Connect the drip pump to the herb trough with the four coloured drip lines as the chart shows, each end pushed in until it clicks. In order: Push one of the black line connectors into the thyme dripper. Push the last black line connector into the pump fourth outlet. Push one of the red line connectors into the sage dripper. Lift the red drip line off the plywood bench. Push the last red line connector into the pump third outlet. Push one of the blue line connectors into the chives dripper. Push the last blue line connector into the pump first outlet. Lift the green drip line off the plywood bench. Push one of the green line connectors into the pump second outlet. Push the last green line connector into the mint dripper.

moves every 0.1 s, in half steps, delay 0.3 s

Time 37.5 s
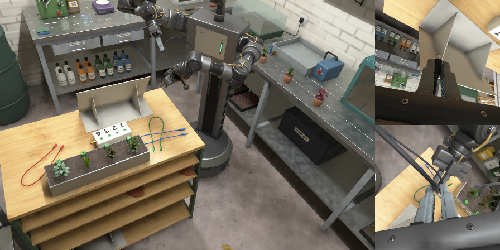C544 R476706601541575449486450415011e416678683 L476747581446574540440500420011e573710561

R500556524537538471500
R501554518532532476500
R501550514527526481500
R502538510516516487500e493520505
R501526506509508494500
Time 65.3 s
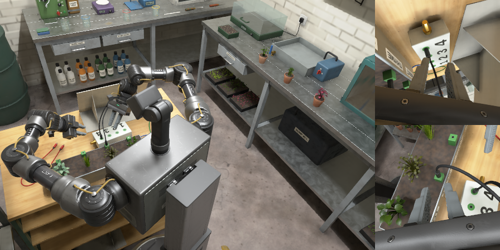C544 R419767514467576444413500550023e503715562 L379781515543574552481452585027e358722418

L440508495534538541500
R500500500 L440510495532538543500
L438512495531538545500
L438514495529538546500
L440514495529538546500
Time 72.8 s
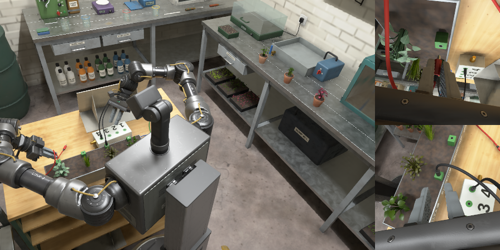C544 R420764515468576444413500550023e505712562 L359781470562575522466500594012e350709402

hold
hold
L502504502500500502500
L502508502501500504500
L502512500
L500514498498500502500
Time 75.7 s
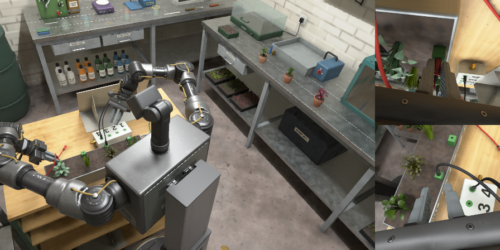C544 R420764515468576444413500550023e505712562 L359787471561576522466500594011e350713403

hold
hold
L500500500
hold
L495498497
L487488494
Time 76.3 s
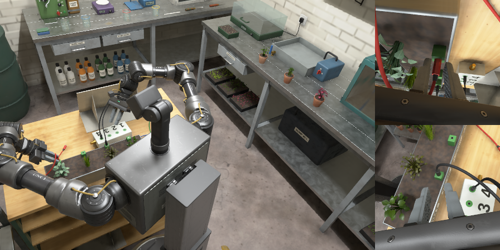C544 R420764515468576444413500550023e505712562 L359786471560577522466500594021e350713403

L474470491
L463452488502500500500
L459436487505504503500
L461430489509510506504
L471440497517520513500
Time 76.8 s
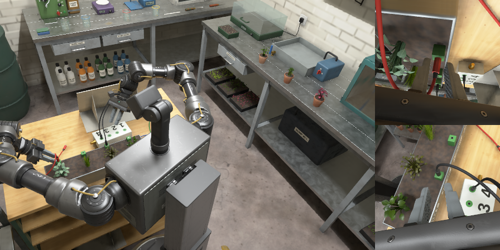C544 R420764515468576444413500550023e505712562 L357784470560577522466500594023e351711403

L481458506524528518500
L491480516529538525500
L494496521534544530500
L499506529536548532500
L500510533534548532500
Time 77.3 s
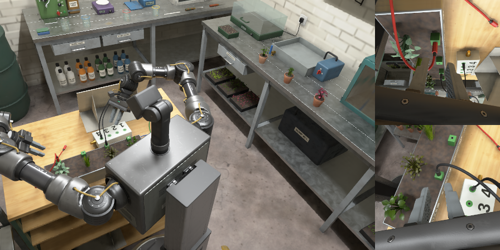C544 R420764515468576444413500550023e505712562 L348769468557579523479487597027e352699404

L499514537532548533500
L499516541530550533500
L498520543530552533500
L498522545529552533500
L498526545527552536500
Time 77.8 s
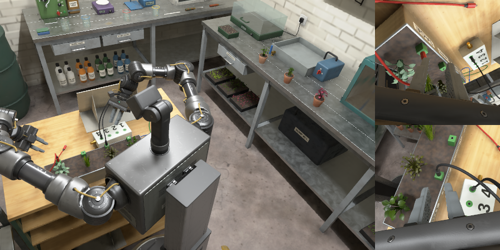C544 R420764515468576444413500550023e505712562 L347770475545586526525460588027e353695403

L498528545525552536500
L500532543523552536500
L499534541519552537500
L499536539517554536500
L499538539517554536500e512520532
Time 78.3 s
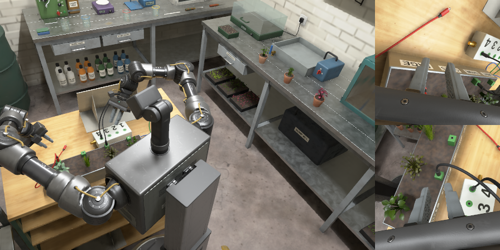C544 R420764515468576444413500550023e505712562 L347776487531590530572457555027e355695409

L498542533515554536500e506530523
L497546527513552536500e506532521
L496546523510546533500e508526521
L499542518507536525500e505528515
L500532512505524517500e502526510
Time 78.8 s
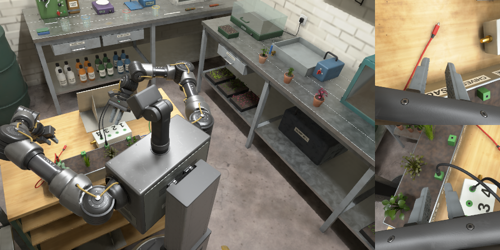C544 R420764515468576444413500550023e505712562 L347785496518593532596476513027e359698417

L501524506504514509500e498520502
L500512502e501512504
hold
L500500500
hold
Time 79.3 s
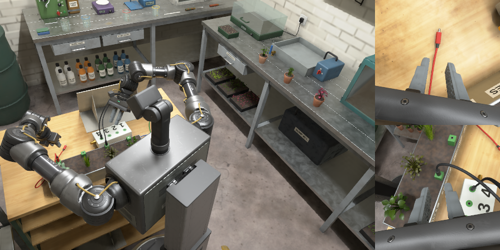C544 R420764515468576444413500550023e505712562 L346795501508594534598499479027e360705421

hold
L500508500498500500500
L500522500
L501542504498500500500
L499558506498498502500
L501566506
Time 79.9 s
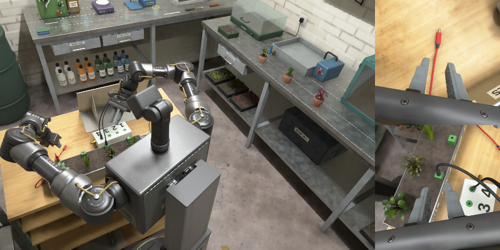C544 R420764515468576444413500550023e505712562 L346796501508594534598500479027e360706421

L501560506498498500500
L501546504498498500500e511542514
L500534502e507536507
L500520500
L500512500
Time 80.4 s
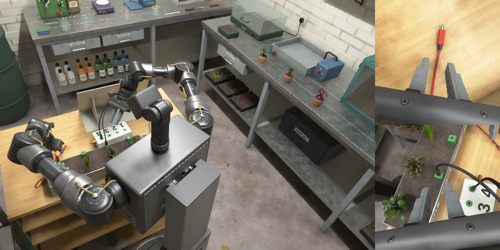C544 R420764515468576444413500550023e505712562 L346810502507594532598500479027e362715426

hold
hold
L500500500
L500500500500500500472
hold
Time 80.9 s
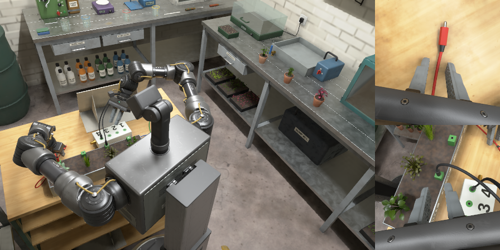C544 R420764515468576444413500550023e505712562 L346815502506595532598500480027e363721427

hold
hold
hold
hold
hold
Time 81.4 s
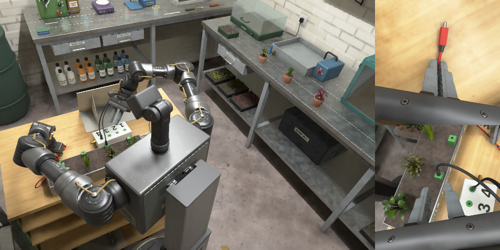C544 R420764515468576444413500550023e505712562 L346815502506595532598500480004e364721427

hold
R500492500502498502504 L500492498
R498480500503498504500 L500482498
R494458499504496511500 L502464498
R485438497508494521500 L504446497500498498500
R473420495515490536500 L509422496499490494500
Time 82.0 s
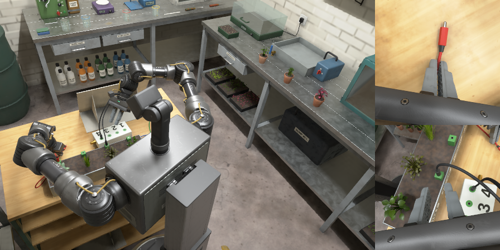C544 R420764515468576444413500550027e505712562 L346815502506595532598500480004e363721427

R462416493519486545500 L515402495500482488500
R451430487524484553500 L527390493500472478500
R443450480529484556500 L539386491499462472500
R446474473527486550500e496510501 L551392489496456466500
R456488470524490542500e491510498 L560394485495454464500
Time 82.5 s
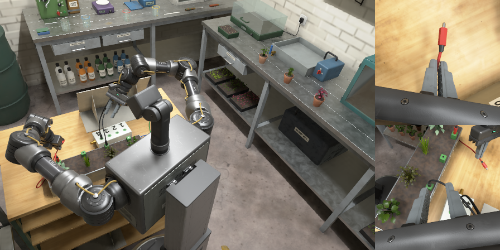C544 R416751515457573447412480544027e507707562 L347802502507594532599498484004e361710423

R471498473518494529500e492514499 L570398483493454465500
R484502481511498516500 L576402480492454465500
R492502489 L583404479491454463500
R497502496501500504500 L587408478489454461500
L587416478487454460500
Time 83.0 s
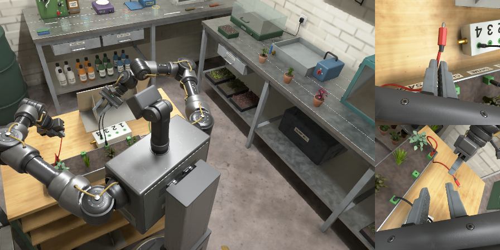C544 R403742509435561456425438524027e506709562 L359775499519591535594473519004e356698413

L590422479486454458500
L589430477484454456500
L583436479480454457500
L574446480478454455500
L564458484478454455500
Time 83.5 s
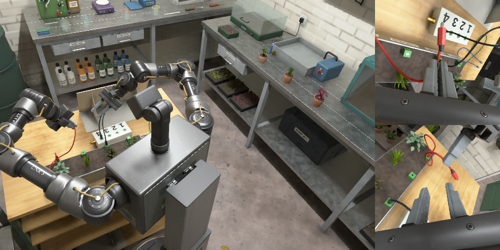C544 R402742507432559457429433522027e505710562 L380752494533586538566450556004e354693404

L549474489478458457500e492522489
L533482492479464463500
L519490494485476474500
L512496498491484483500
hold
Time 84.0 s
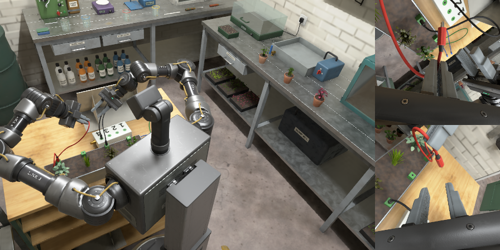C544 R402742507432559457429433522027e505710562 L400738489549577541513447584004e352697401

L502500500497498496500
hold
hold
R500500498
R497502492500500498500
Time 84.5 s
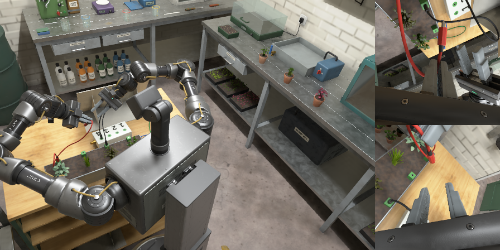C544 R402742507432559457429433522027e505710562 L402737489554573542495454588004e351700400

R493506483498502498500
R484510466495506497500
R477514453493508497500
R474514448493508497500
R475512452494508499500
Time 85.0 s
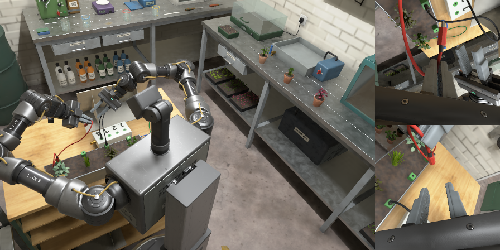C544 R401742506432559457428434522027e504710562 L402737489554573541495454589004e351700400

R481506463
R489502472498502500500
R495500483
R498500488
hold
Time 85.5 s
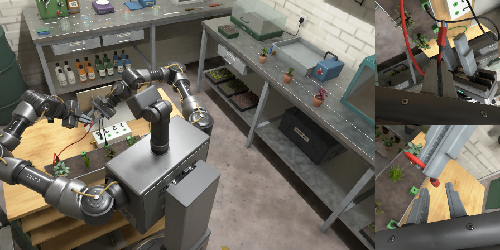C544 R396745495430558458429437530027e494712559 L402737488554573541495454589004e351700400

hold
hold
R500500500500500500472
hold
hold
hold
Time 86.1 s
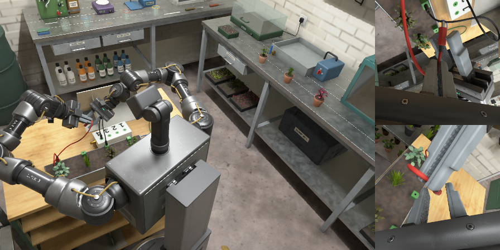C544 R394746492430558458429437531027e491712558 L402737489554573541495454589004e351700400

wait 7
L500500500500500500516
hold
hold
hold
hold
hold
hold
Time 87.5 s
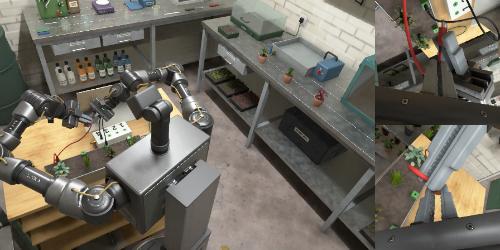C544 R394746492430558458429437531011e491713558 L402737489554573541495454589004e351700400

L502498500
L500496498
L495490495
L488480488
L476466480
R502498502 L465448476502500502500
